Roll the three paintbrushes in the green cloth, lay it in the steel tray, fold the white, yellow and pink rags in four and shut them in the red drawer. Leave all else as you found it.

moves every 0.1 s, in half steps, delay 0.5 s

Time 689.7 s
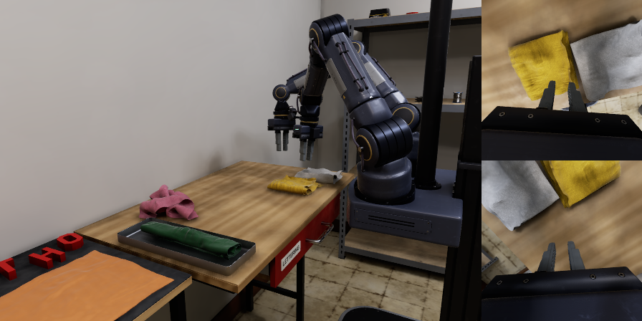C514 R539584613499599484413492452022e609491612 L557585576492600495583509556022e560480515

B499562500
B500562500
B500556500
B500548499
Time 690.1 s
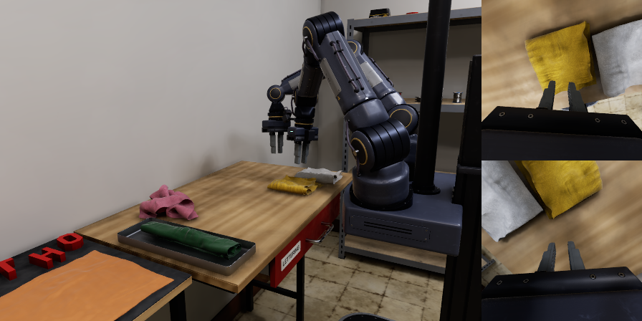C514 R531584600499599485413492452022e601491601 L549585563492600496583509556022e553479503

B500539499
B500528500
B500516500
hold
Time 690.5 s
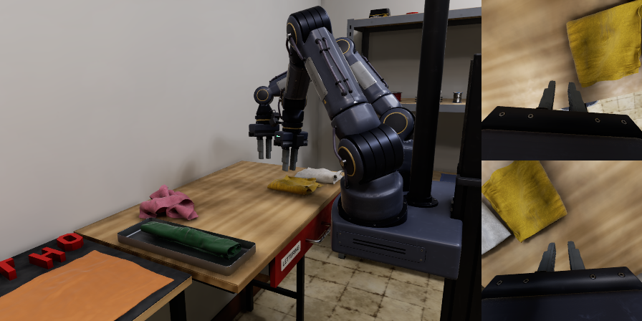C514 R517584577499599485413492452022e587491578 L535585540492600496583509556022e539480480

hold
hold
hold
hold
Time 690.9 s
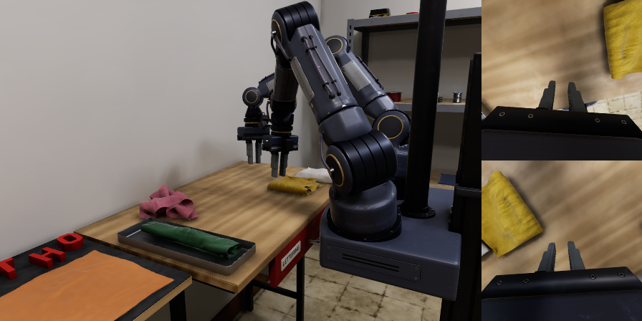C514 R508584562499599485412492452022e578491563 L525585525493600496583508555022e529480466

R487494492500512500505 L471488491502510499507
R473492487500524500510 L442478485502520496512
R465490483500526500500 L431474481501522494500
R465490483500528500515 L433476482502522496513
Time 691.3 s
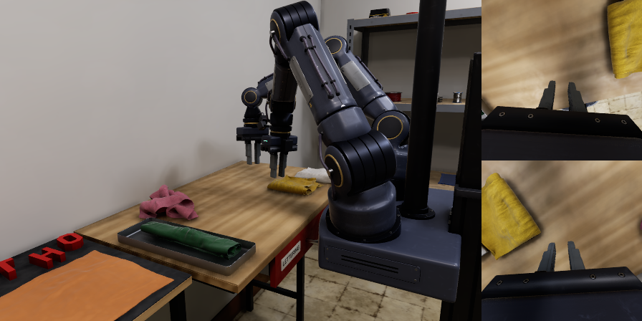C514 R507584562499599485412492452022e578491562 L525585525492600496583509555022e529480465

R467488485499528498500 L432476485502524496500
R468490486500528497505 L431478486502524496506
R468490486502528499500 L433482490502522496500
R467490485500528500505 L433484490500522497505
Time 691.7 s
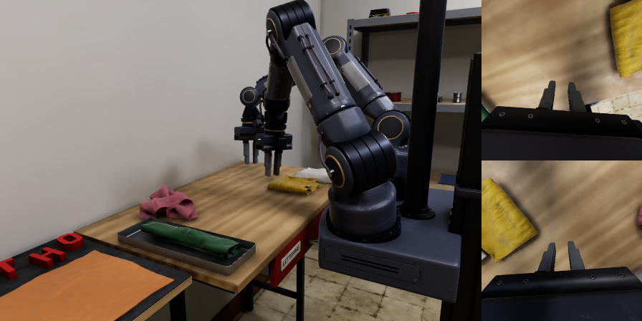C514 R504583561498599485409492460022e576491561 L519583523493600497587507549026e525479461

R467490485500526500500 L433488490500522497500
R467488485500526500504 L433492490502524496504
R467488485500528500500 L433494490502526499500
R468490486500528500505 L434494494501526502504
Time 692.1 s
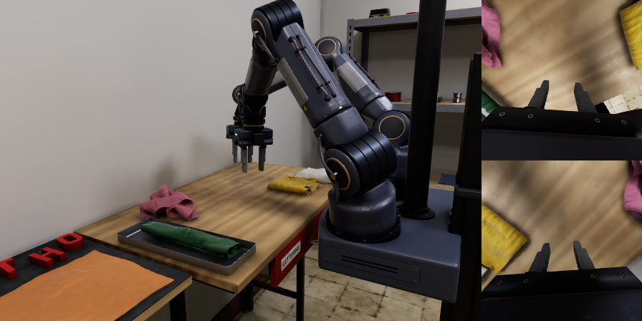C514 R497581558496599485402493480042e571492558 L504578521497600499594503533045e517480454

R468490486500528500500 L435494496500526503500
R469490488500526500505 L435496496501526504504
R468490486500526500500 L435496496501528504500
R467490485500528500505 L435496496502528503504
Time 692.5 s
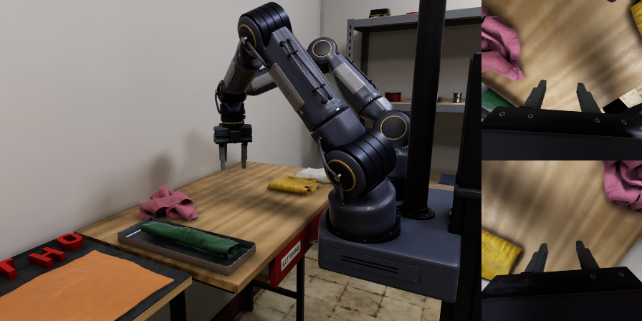C514 R488579555493599486400493503051e565493554 L487576518500600500599500514054e509484450

R467490485500528500500 L433496497501528502500
R468490486500528500504 L433496500501528504504
R468490486499528498500 L433498500501528504500
R472490488499524498500 L441498501501524504500
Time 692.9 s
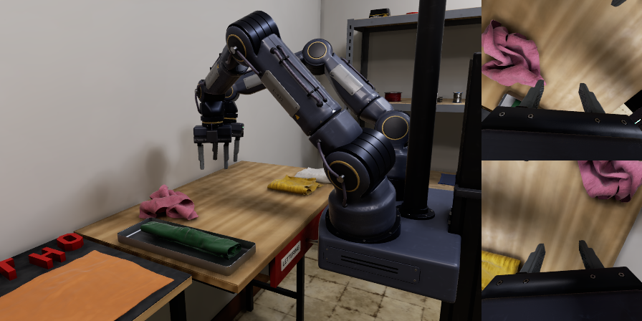C514 R481577552491599488403494524061e560494550 L472575517498600501600502494062e503488450

R484494492500516500500 L463498500501516502500
R496496495
L502498499
hold
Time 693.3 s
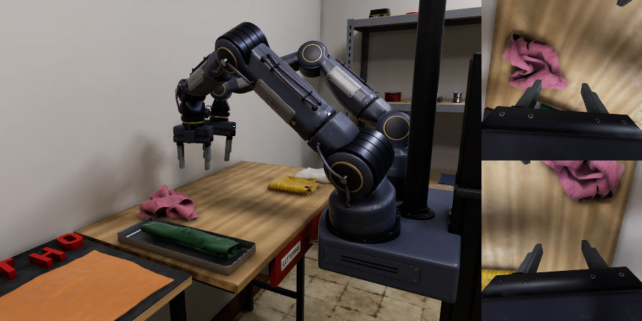C514 R474575549489599490409494542070e556496547 L459574517497600502597504475070e499493451

hold
hold
L503498500
R503500500 L504498502
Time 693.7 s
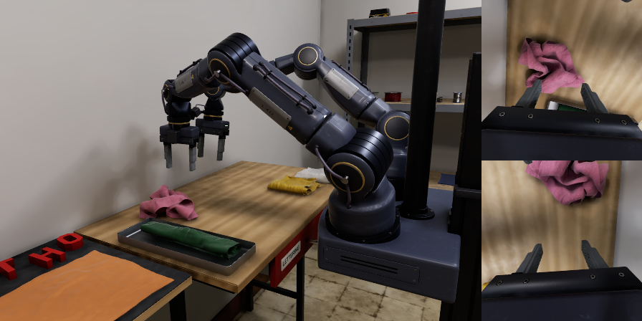C514 R470574548488599491415495553070e553497544 L450574517496600503593505464070e495497452

hold
hold
hold
R520496497500500500497 L523518473499500498494
R540496498499500498494 L542536449498500497500
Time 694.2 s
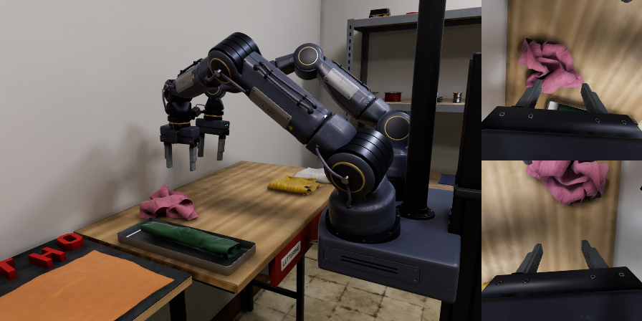C514 R470574548488599491415495552070e553497544 L450574518496600503593505464070e495497452

R548494497497502500500 L549540442498500497500
R545494497497502500493 L544538448498500497500
R543494498496500498500 L537540458498500497500
R546494499496500498494 L532540466498500497494
R546494499 L527538476
